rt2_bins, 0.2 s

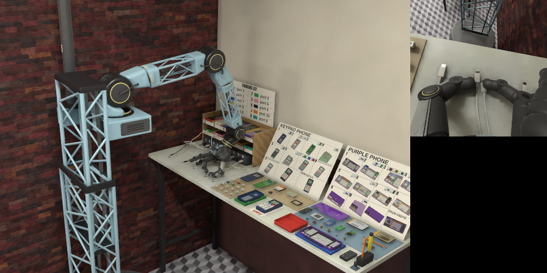R 586 18 10, -60 8 -80, -9 98 16, 14, tips 0 -19 158, 30 124 157, 0 18 159, -30 125 156. Camera -784 -1840 1063, 55 76 -34, 81 -58 1

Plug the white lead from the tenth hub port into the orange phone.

0 128 128 128 128 128 128 255 128 129 128 128 128 128 128 127 128 128 128 128
